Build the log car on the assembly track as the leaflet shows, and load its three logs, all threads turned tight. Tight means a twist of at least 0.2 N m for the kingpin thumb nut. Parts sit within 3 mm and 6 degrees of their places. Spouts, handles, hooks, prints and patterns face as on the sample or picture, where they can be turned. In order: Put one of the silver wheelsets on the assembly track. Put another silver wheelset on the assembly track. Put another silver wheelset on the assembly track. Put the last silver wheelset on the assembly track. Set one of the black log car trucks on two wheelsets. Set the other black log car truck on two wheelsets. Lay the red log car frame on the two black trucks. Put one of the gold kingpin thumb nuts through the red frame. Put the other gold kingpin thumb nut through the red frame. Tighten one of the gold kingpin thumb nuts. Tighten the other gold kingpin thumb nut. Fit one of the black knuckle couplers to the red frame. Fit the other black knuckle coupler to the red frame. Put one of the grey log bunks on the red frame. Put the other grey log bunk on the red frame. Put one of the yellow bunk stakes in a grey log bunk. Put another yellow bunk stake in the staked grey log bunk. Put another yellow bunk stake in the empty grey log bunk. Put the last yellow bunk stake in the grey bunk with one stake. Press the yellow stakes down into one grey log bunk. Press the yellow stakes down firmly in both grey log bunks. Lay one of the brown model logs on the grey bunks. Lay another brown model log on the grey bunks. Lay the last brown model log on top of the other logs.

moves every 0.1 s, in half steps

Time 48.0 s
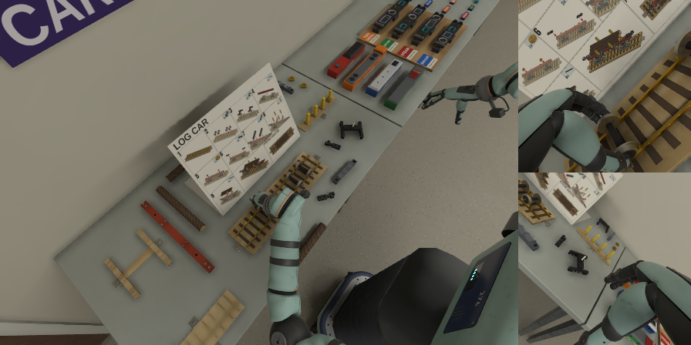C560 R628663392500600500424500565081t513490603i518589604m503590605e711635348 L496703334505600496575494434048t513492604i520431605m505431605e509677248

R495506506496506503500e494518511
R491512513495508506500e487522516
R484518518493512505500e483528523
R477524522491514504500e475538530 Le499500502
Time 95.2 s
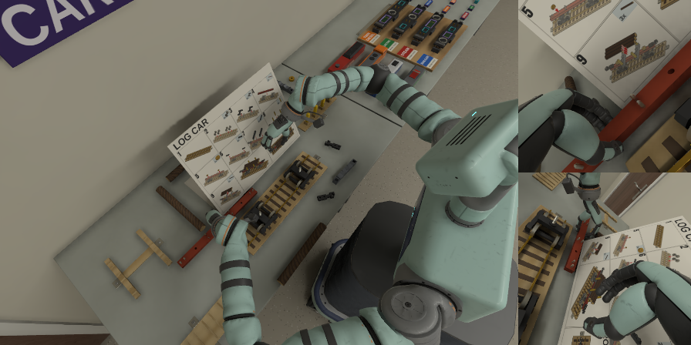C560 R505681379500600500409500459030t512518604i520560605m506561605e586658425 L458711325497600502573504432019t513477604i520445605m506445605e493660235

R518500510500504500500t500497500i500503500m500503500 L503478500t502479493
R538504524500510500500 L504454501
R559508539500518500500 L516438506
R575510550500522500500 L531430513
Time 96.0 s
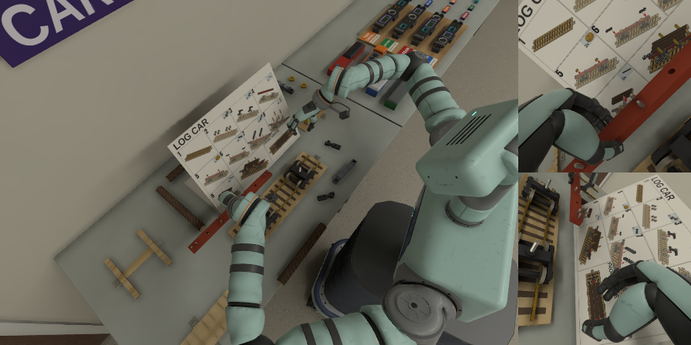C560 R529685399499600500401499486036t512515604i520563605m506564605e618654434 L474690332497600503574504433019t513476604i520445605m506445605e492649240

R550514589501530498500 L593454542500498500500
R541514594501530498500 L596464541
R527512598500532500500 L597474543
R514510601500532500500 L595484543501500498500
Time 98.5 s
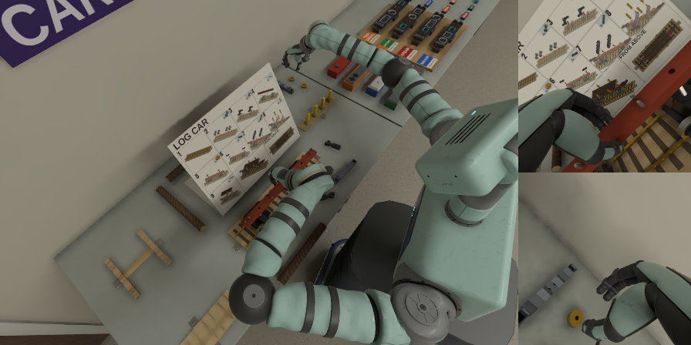C560 R525696488500600499424500565036t512515604i520563605m506564605e605659432 L508688348497600503575504434019t513476604i520445605m506445605e491643265

hold
R502514501500502500500 L503500497499498502500t503481494
R502532504 L503504497497496503500t503483495i498508498m499509497
R502548501 L501510498t502484495i499507498
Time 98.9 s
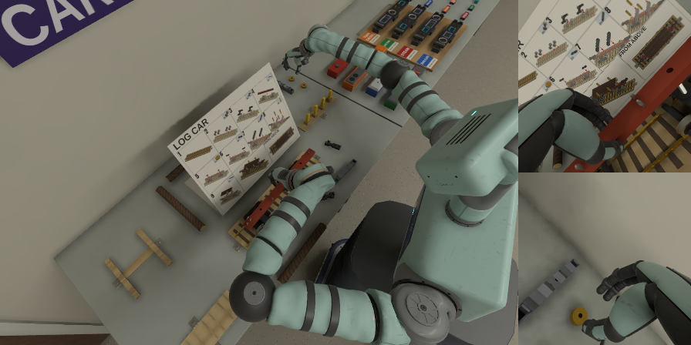C560 R525701489500600499425501566036t512515604i520563605m506564605e604661432 L508689348496600502576505435019t514477604i520445605m506446605e491643266

R502556501502500501500t500502500i500498500m500497500 L501516498t502485496m499508497
R503546500t501504500i500499500m500499500 L501524496t501485496i499507498
R501530496t501508499i500497500m500497499 L501528496m499507497
R501516496t500504500i500497500m500496500 L501534496t501486496i499506498
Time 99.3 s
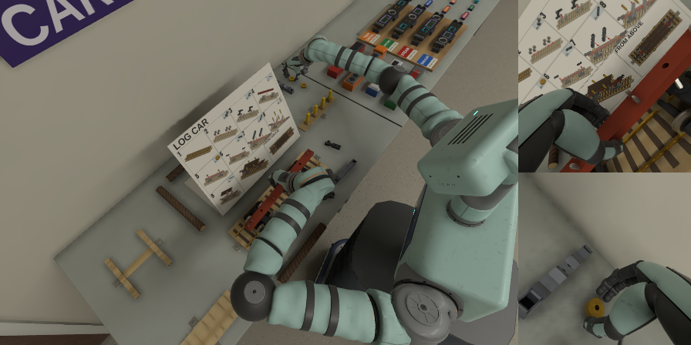C560 R526711489500600500425500566028t513520604i520561605m506561605e604666431 L508694348495600502576505435014t514474604i520446605m505447604e491645266

Rt500503500i500496500m500496500 L500532497m500507498
Rt500502501i500496501m500496501 L500514497t500493498m500504499
Rt500503500i500496500m500496500 Lt499497499i500502500
Rt500504500i500496500m500495500 L503494497i500503500
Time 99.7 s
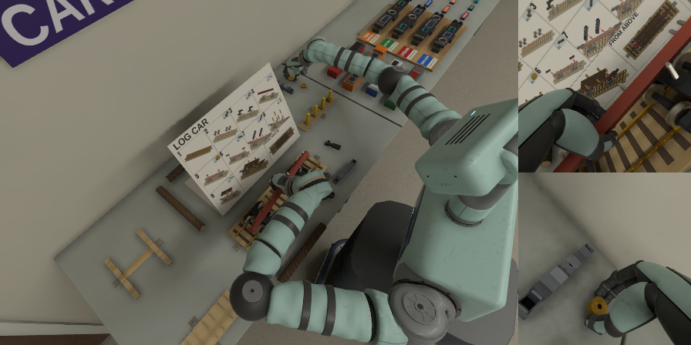C560 R525711489500600500425500566022t513522605i520556605m506556605e604666431 L508698348496600502576504435001t514465601i520449604m505453602e491649266

Rt500505500i500494500m500495500 Lm500501500
Rt500499500m499500500 Li499505499m500501500
Rt500503499i500499499m500499499 Lt500497499
Rt501509497i499498498m500497498 Lt500496499m500501500
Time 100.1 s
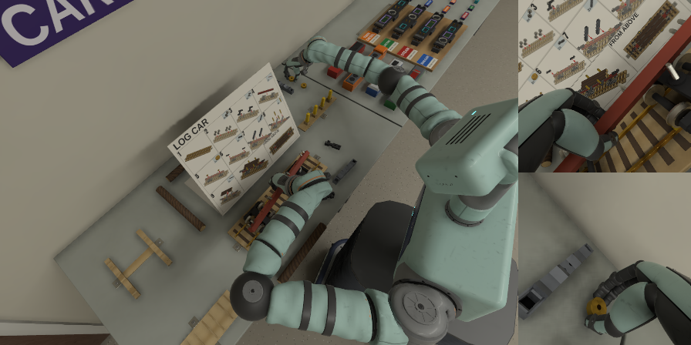C560 R526711489500600500425500566020t513522605i520554605m505554605e604666431 L508698348496600502576504435000t514465601i519450604m505454602e491648266

Rt501514496i499497498m500495498 L501494498
Rt501510498i499497499m500496499 L501490498m500501500
Ri499496499 L503486497
Ri499495499 L501484496i500505499
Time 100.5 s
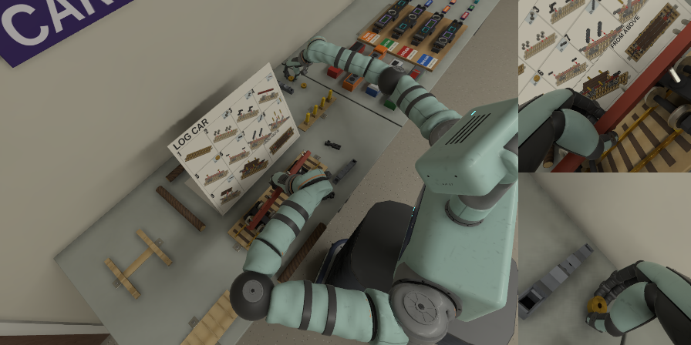C560 R525712489500600500425500566018t513524604i520555605m506554605e604666431 L508696348496600502576505435000t514465602i519450604m505455603e491647266

L501482496
Rm499495498 L503480497m500501500
Rt501509497 L501478498t500495499
L501482498
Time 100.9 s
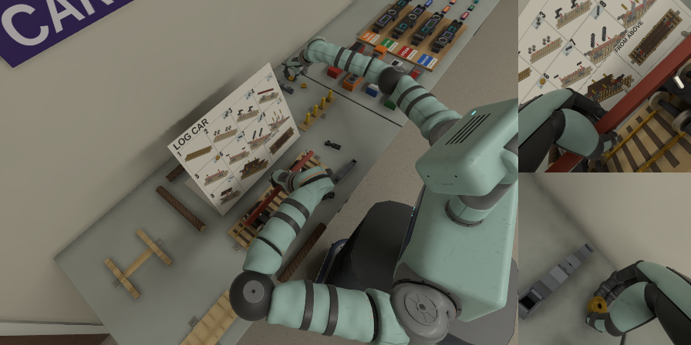C560 R526711489500600500425500566018t513524604i520555605m505554605e604666431 L508692348496600502576505435000t513465602i520451604m505456603e491645266

Rt501510497 L500486497t501495499i499505498m500501500
L501490496t501494498i499506498
Lm500502499
Ri499494498
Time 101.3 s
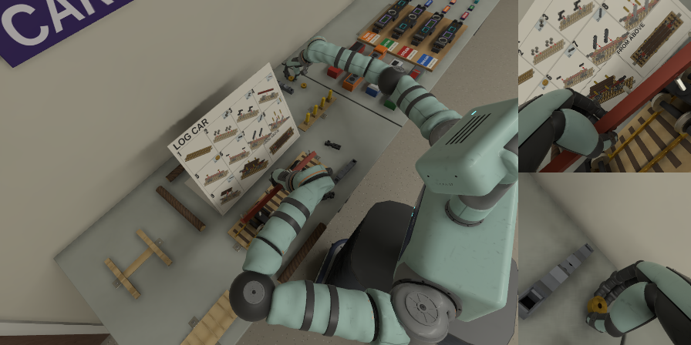C560 R526711489500600500425500566017t513524604i520555605m505554605e604666431 L508691348496600502576505435000t513465602i520452604m505456603e491644266

Rt501511497 Lt502494498
Lm500501500
Rm500494498 L498490496504498498500
Rt501512497 L496478492511496496500
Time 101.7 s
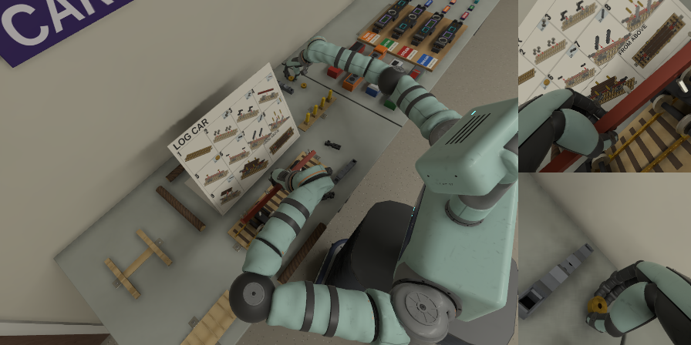C560 R526712489500600500425500566017t513524604i519555605m505554605e604666431 L508690348497600504577505436000t514464602i520452604m505456603e491644265

Ri500494499 L492474485515494497500
L481474479514494496500
L472480471
L463486464503500500500
